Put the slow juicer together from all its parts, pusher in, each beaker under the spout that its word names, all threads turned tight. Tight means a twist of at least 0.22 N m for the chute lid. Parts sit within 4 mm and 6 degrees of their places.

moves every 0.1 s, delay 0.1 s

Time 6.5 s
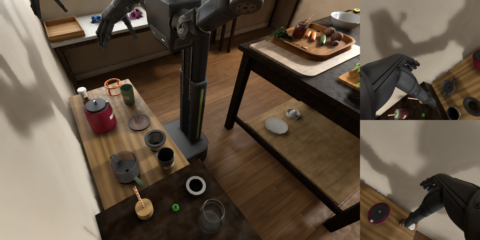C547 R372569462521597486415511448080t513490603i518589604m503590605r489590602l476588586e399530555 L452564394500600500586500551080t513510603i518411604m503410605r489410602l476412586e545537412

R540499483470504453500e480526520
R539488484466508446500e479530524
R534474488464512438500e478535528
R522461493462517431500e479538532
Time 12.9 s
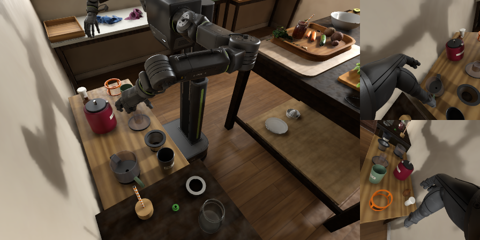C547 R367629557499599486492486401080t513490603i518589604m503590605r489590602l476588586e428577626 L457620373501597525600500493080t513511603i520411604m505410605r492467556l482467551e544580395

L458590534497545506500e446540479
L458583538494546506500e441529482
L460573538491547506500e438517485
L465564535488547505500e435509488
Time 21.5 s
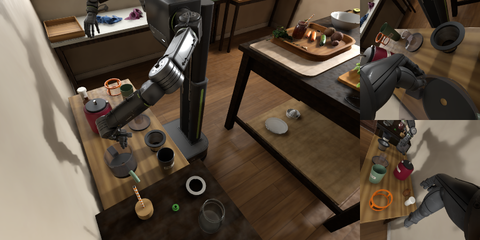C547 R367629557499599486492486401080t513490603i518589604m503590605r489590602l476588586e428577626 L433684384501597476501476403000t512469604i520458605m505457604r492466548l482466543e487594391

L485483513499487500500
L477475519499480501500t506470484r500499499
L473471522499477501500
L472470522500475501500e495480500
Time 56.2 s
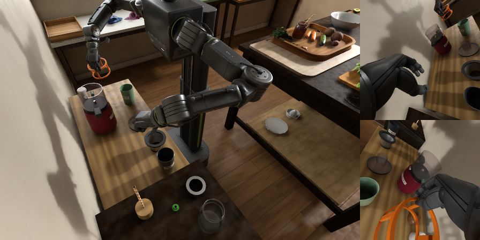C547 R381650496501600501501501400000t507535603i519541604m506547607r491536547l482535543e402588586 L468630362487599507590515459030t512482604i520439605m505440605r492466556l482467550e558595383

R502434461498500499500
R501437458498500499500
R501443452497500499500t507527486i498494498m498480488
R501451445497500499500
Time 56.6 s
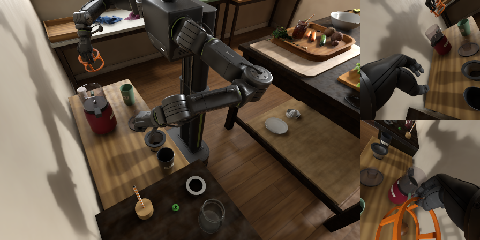C547 R381630482502600499501499400000t507535603i520541604m506547607r491536547l482535543e395586578 L468630362487599507590515459030t512482604i520439605m505440605r492466556l482467550e558595383

R501464437497500499500t508526486m497479487
R501478431496500498500i497492496e469497439
R501492427496500498500e472498433
R501502426496500499500
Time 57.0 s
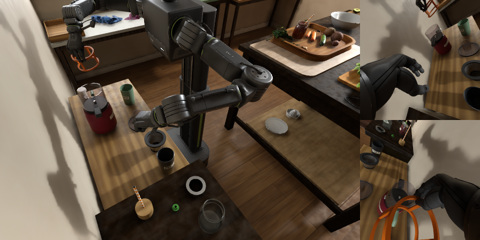C547 R380621461504600496501496400000t510535603i520543605m506547606r491536547l482535543e384585560 L468630362487599507590515459030t512482604i520439605m505440605r492466556l482467550e558595383

R502510428496500499500t507527485i497490495
R501515434496500499500
R501523452 L501499501
R501527472
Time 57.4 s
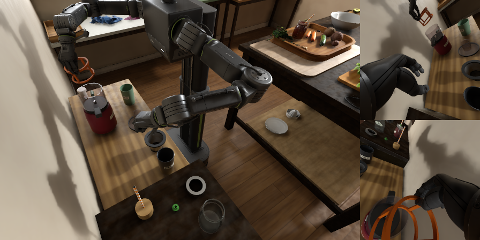C547 R380625440506600493502493400000t510535603i519544605m506546606r491536547l482535543e379587540 L468630361487599507590515459030t512482604i520439605m505440605r492466556l482467550e558596383

R501522488
R500514498
Rt508527485i498489494m498480486
R500502502499500501500
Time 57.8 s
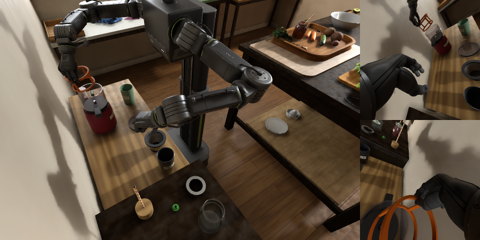C547 R380630436506599492501491400000t510535603i520544605m506546606r491536547l482535543e379590538 L468630361487599507590515459030t512482604i520439605m505440605r492466556l482467550e558596383

hold
Ri496489495m499482489
hold
R502501501500500498500
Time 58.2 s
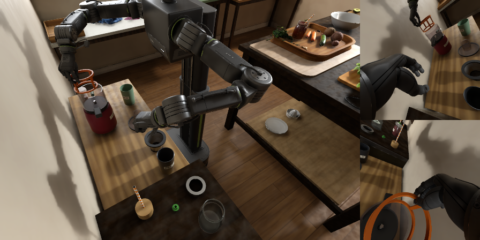C547 R380631436505599491502491400000t513534604i522545605m505544605r491536547l482535543e379590538 L468630361487599507590515459030t512482604i520439605m505440605r492466556l482467550e558596383

R504503500501499494500
R505505499502499493500i495487494m499484490
R503507499502499494500
R502507500
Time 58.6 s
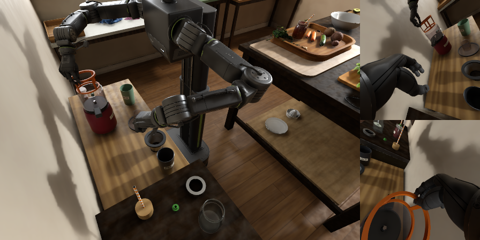C547 R381632436511599493502492400000t514534604i521546605m505544605r491536547l482535543e379591536 L468630361487599507590515459030t512482604i520439605m505440605r492466556l482467550e558596383

R501506502
R501505504i496485493
R500503506
R500503506
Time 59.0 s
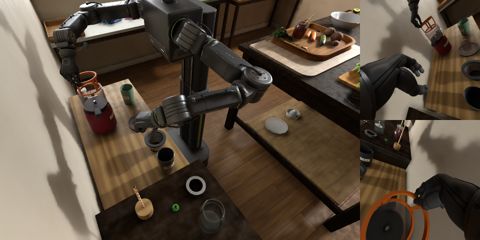C547 R381634436513599493502493400000t514534604i521545605m505544604r491536547l482535543e379593537 L468630361487599507590515459030t512482604i520439605m505440605r492466556l482467550e558596383

R500504505
R500505503
R500506502
R500508500501500500500
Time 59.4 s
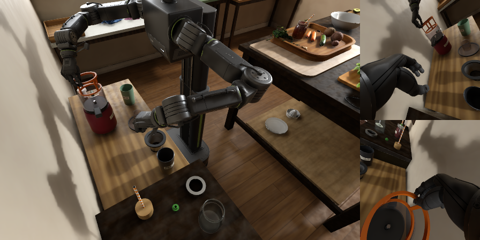C547 R381636437512599493502493400000t514534604i522545605m505544604r491536547l482535543e380593537 L468630361487599507590515459030t512482604i520439605m505440605r492466556l482467550e558596383

R501511496504500500500
R501511495506500500500
hold
hold
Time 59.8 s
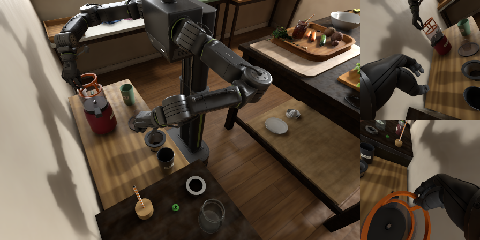C547 R381639435513599498502498400000t514534604i522545605m505544605r491536547l482535543e379594534 L468630361487599507590515459030t512482604i520439605m505440605r492466556l482467550e558596383

hold
hold
R501499502m499485491
hold
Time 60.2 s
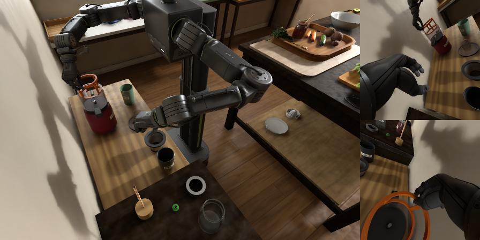C547 R381639435513599498502498400000t514534604i522545605m505544605r491536547l482535543e379594534 L468630361487599507590515459030t512482604i520439605m505440605r492466556l482467550e558596383

R502503501500500503500
R504509500501500507500
R505516500502500510500e500497495
R504521500
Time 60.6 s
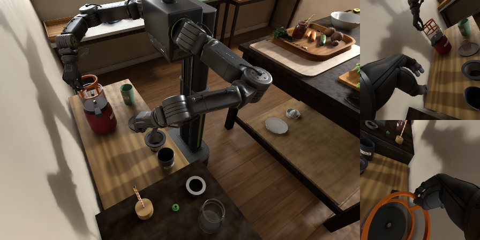C547 R382642435507600499502499400000t514534604i522545605m504544605r491536547l482535543e379594533 L468630361487599507590515459030t512482604i520439605m505440605r492466556l482467550e558596383

R503522501501500505500
R502522501
R501518501
R500515501
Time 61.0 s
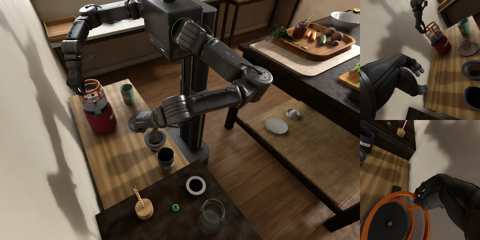C547 R382649435503600501502501400000t514534604i522545605m504544605r491536547l482535543e380596532 L468630361487599507590515459030t512482604i520439605m505440605r492466556l482467550e558595383

R500510501
Rt503528484i494485492m499486491
hold
hold
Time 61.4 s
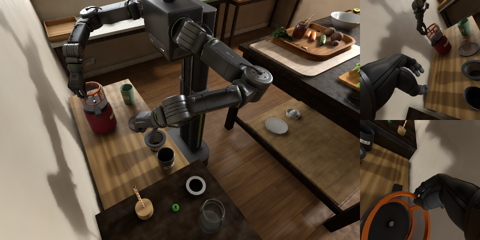C547 R382651435503600500502500400000t514533604i523544604m506543604r491536547l482535543e380597532 L468630361487599507590515459030t512482604i520439605m505440605r492466556l482467550e558595383

Rt501516494i495492497m499493497
R500500502t500501500i499501500m499500500
R500499502t500500499i500502501m500501501
R500499502t500500499i501503500m500502500
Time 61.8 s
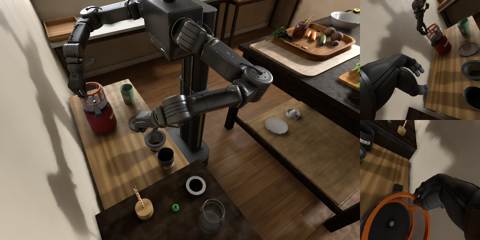C547 R382651435503600500502500400001t513531605i522545605m505544605r491536547l482535543e380597532 L468630361487599507590515459030t512482604i520439605m505440605r492466556l482467550e558595383

Rt500500499i500503500m500503500
Rt500499500i500504500m500504500
Rt500492500i500510500m500511500r500499503l500499503
Rt500490500i500511500m500514500
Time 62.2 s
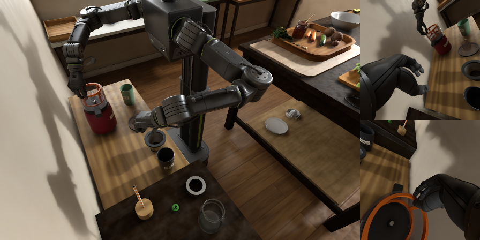C547 R382651435503600501502500400007t513529604i522550605m505549604r491536547l482535543e380597532 L468630361487599507590515459030t512482604i520439605m505440605r492466556l482467550e558595383

Ri499508500m500510500r500498506l501499505
Rt499496501i498504501m500504501r500500504
Rr500500502l500500502
Rt499500500r500500502l500500501
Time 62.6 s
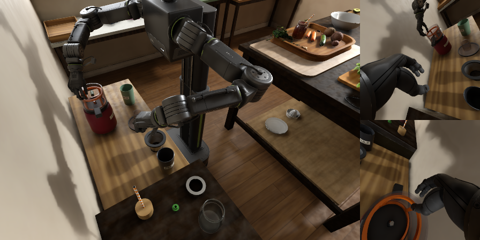C547 R382651435503600501502500400025t513520605i521558606m505558605r491535553l482534548e380597532 L468630361487599507590515459030t512482604i520439605m505440605r492466556l482467550e558595383

Rl500500501
R501499502
Rr500500502l500500501
hold
R500499502
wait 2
R500488504 L500508509499504499500t500496500i500504500m501504500
R499477510 L499518517499508498500
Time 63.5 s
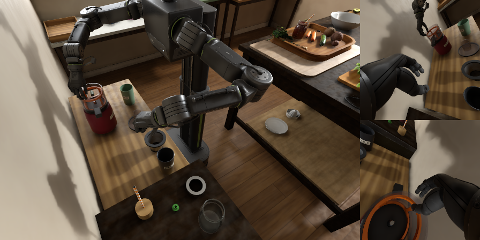C547 R382651435503600501502501400024t512521604i520558606m505558605r491534555l481534549e380596532 L468630361487599507590515459029t512482604i520439605m505440605r492466556l482467550e558595383

R496472527499501500500 L498530528498513498500t500496500
R492476546498501500500 L497539536498517497500t500496500i500503500m500504500e496485493
R490481563497502500500 L497545542498520497500i500503500m500504500e490479488
R488485572497502500500 L497549546498521497500t500497500i500503500e485477484
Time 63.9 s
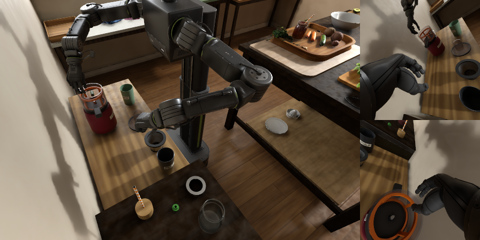C547 R381643443502600499501499400024t512521604i520558606m505558605r491534555l481534549e381593544 L467639369490599507584512447020t512477604i520444605m506445605r492466556l482467550e557592381

R488487575497502500500 L497551547498522497500i499500500m500501500e477480480
R488488575498502500500 L497552546498522498500t501488497i499505499m499505498r500500498l500500499e472484477
R488488575498502500500 L497552546497522498500t500499500i500499500m499500500r500500499l501500500
R488488575498502501500 L497552546497522498500t501489497i500505499m500505499r500500499l500500499
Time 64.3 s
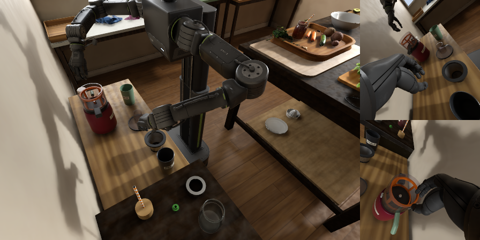C547 R377639466502600496499496400024t512521604i520558606m505558605r491534555l481534549e388590567 L467656383495600506569508428009t513470603i519447604m505449604r492466555l482467550e549586375

R488488576497502501500 L497552546497522498500t500505502i501499501m500498502r500500501l500500501
R488488576497502500500 L498551546497522498500t500497499i500501500m500501500l500501500e451509479
R487489576497502500500 L498549544497521498500t499507502i500499501m500497501e450515482
R487488575497502500500 L498546541497519499500
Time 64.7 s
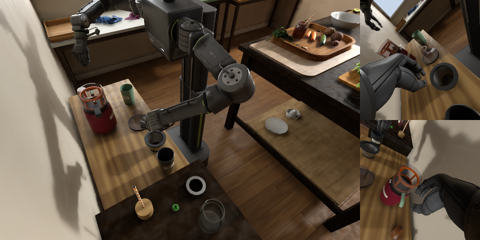C547 R374635489501600492497492400024t512521604i520558606m505558605r491534555l481534549e402586586 L466673397499600503550503414008t513469603i520448605m505449605r492466555l482467550e534588368

R488488575497502500500 L498541531498515500500
R488488575497502500500 L499534520l500499500
R489488574497502501500 L500522510499504500500
R489488571498502501500e541492524
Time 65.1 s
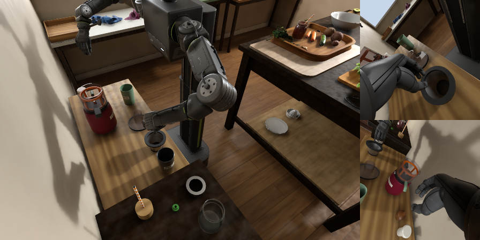C547 R370632513500599489494489401024t512521604i520558606m505558605r491534555l481534549e418581598 L465685407500600501536501407014t512474605i520447605m505447605r492466555l482467550e523593366

R491490561498502501500
R493492549
R495495531499501500500 L501500500
R497497517 L501500500
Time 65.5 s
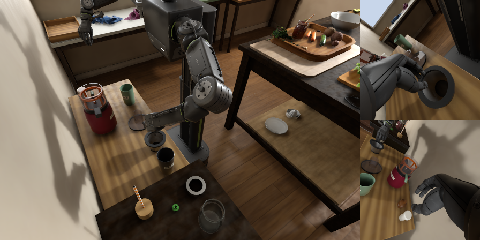C547 R367629531499599486493486401024t512521604i520558606m505558605r491534555l481534549e427579603 L465687408500600500536500407014t512474605i520447605m505447605r492466555l482467550e522594366

hold
hold
hold
hold
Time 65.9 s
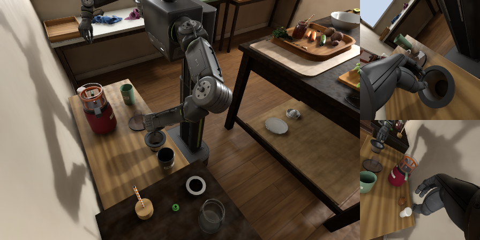C547 R367628534499599486492486401024t512521604i520558606m505558605r491534555l481534549e428579603 L465687407500600500536500407014t512474605i520447605m505447605r492466555l482467550e522594366

hold
hold
R502500499
hold
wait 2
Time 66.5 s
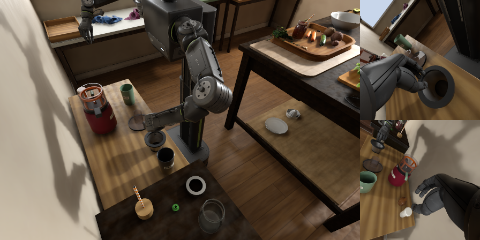C547 R367628534499599486492486401024t512521604i520558606m505558605r491534555l481534549e428579603 L465687407500600500536500407014t512474605i520447605m505447605r492466555l482467550e522594366

R501499500
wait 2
L501509500500501500500
L501518500
L501527499
L501531499
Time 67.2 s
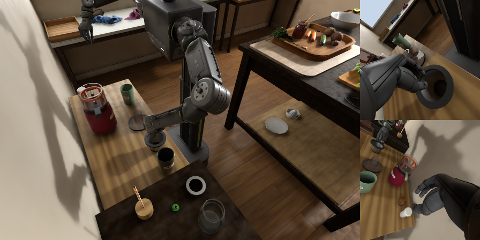C547 R367628534499599486492486401024t512521604i520558606m505558605r491534555l481534549e428579603 L465692407500600501535501406014t512474605i520447605m505447605r492466555l482467550e520596366

L500530499
L501528500
L501525500
L501522500
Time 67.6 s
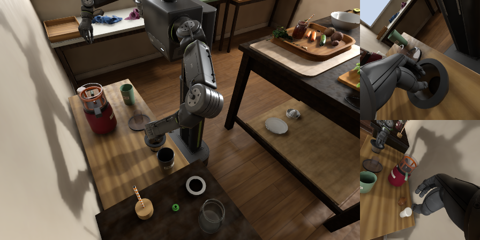C547 R367628534499599486492486401024t512521604i520558606m505558605r491534555l481534549e428579603 L465701407500600501535501406014t512474605i520447605m505447605r492466555l482467550e516602366

L501515500
hold
L501503500
hold
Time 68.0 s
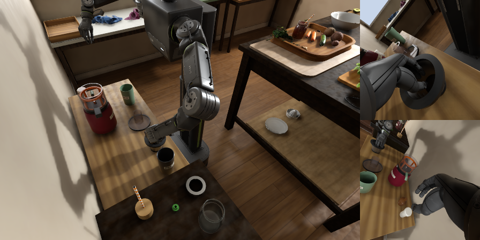C547 R367628534499599486492486401024t512521604i520558606m505558605r491534555l481534549e428579603 L465705407500600501535501406014t512474605i520447605m505447605r492466555l482467550e514604367

hold
hold
Lt499512500i498492500m499512494
Lt498520500i498491501
Li498490500m499511494
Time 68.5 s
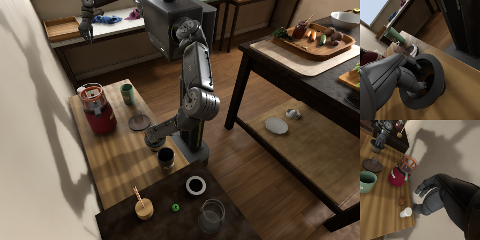C547 R367628534499599486492486401024t512521604i520558606m505558605r491534555l481534549e428579603 L465705407500600501535500406018t512479605i519444605m504453603r492466555l482467550e514604367

Li499490500m500507496
Li500491500m500504498
Li500490500
hold
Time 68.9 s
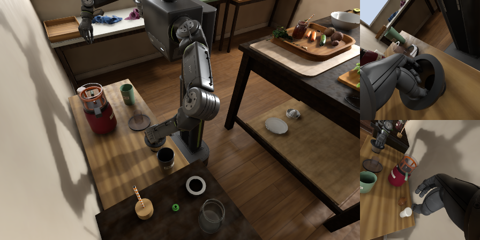C547 R367628534499599486492486401024t512521604i520558606m505558605r491534555l481534549e428579603 L465705407500600500535500406034t510493605i518432606m504462598r492466555l482467550e514604367

Lt500501499i500495499
Lt500504499i500493499
Lt500507498i500493498
Lt499510498i501492498
Lt499513498i501491498
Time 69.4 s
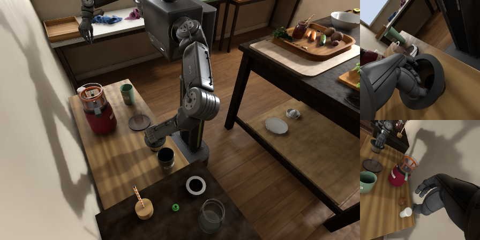C547 R367628534499599486492486401024t512521604i520558606m505558605r491534555l481534549e428579603 L465705407500600500535500406030t511489604i517431605m504462598r492466555l482467550e514604367

Lt498516499i502488499
Lt497515500
L501494500
L501485500e502488497
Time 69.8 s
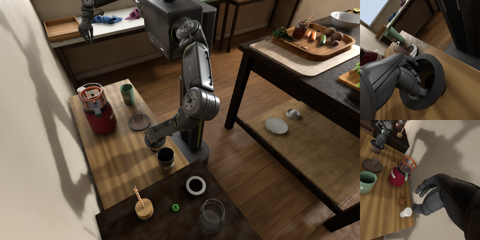C547 R367628534499599486492486401024t512521604i520558606m505558605r491534555l481534549e428579603 L465705407500600500535500406031t510491605i518431605m504462598r492466555l482467550e515604367

L501473500
L500462500
L500458501
L501461501e522484500
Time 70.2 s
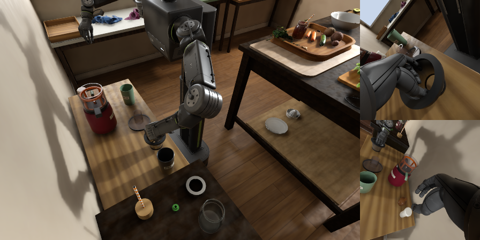C547 R367628534499599486492486401024t512521604i520558606m505558605r491534555l481534549e428579603 L465697407500600500535500406033t510492605i518429605m504462598r492466555l482467550e518598366

L501470500
L501482500
hold
hold
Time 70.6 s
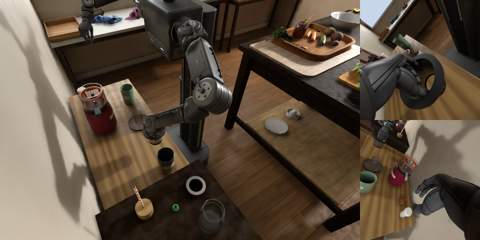C547 R367628534499599486492486401024t512521604i520558606m505558605r491534555l481534549e428579603 L465688407500600500535500406033t510492605i518429605m504462598r492466555l482467550e523595366

hold
hold
L495488504
L487476507
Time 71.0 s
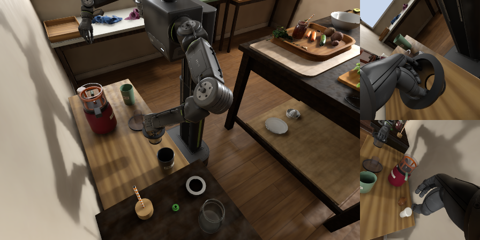C547 R367628534499599486492486401024t512521604i520558606m505558605r491534555l481534549e428579603 L465687407500600500535500406033t510492605i518429605m504462598r492466555l482467550e523595366

L477460512
L470449515501500500500
L465442517502500501500
L463438518e482482495
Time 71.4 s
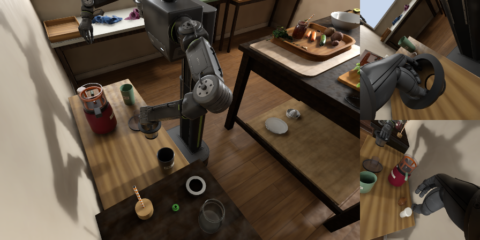C547 R367628534499599486492486401024t512521604i520558606m505558605r491534555l481534549e428579603 L458675411500600501535501406033t510492605i518429605m504462598r492466555l482467550e521591365

L463437519502500501500
L463436520
L462436520502500501500
L462436519
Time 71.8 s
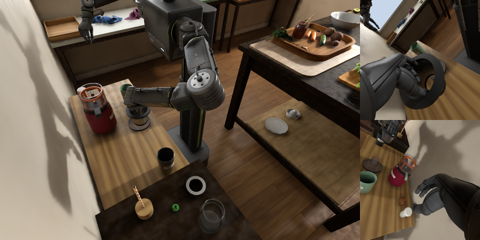C547 R367628534499599486492486401024t512521604i520558606m505558605r491534555l481534549e428579603 L446655417499600502535503406033t510492605i518429605m504462598r492466555l482467550e513585364

L461436520502500501500e463477500
L459438521502500501500e458476502
L455444523502500501500e451476505
R501500500 L449451525503500501500e447478508
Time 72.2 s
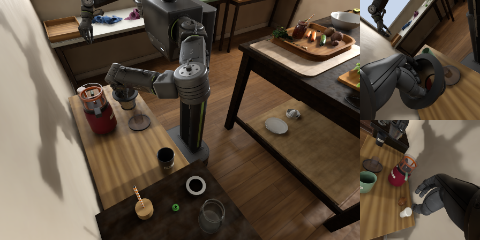C547 R367628534499599486492486401024t512521604i520558606m505558605r491534555l481534549e428579603 L433636423498600504535504406033t510492605i518429605m504462598r492466555l482467550e501578364

L443462528
L438474531503500502500
L435487533503500502500
L434497534503500502500e433503528
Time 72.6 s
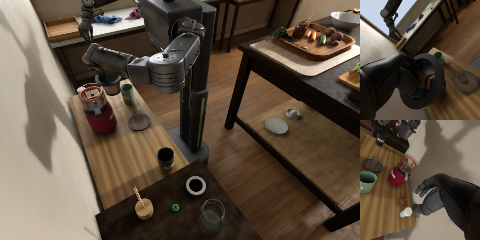C547 R367628534499599486492486401024t512521604i520558606m505558605r491534555l481534549e428579603 L415624433498600507535507406033t510492605i518429605m504462598r492466555l482467550e481574369

L433505534503500502500e436507532
L434510533503500502500e439513536
L441520529e447518536
L451528524502499502500e458523532
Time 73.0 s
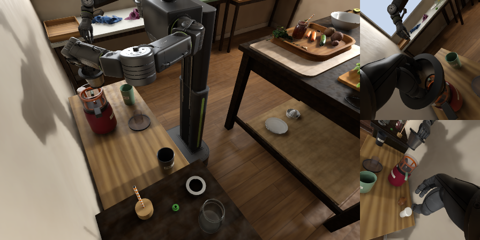C547 R366628534499599486492486401024t512521604i520558606m505558605r491534555l481534549e428579603 L393625444498599510534510407033t510492605i518429605m504462598r492466555l482467550e461577380

L469538516e471525524
L484543508
L496546502
L501546499
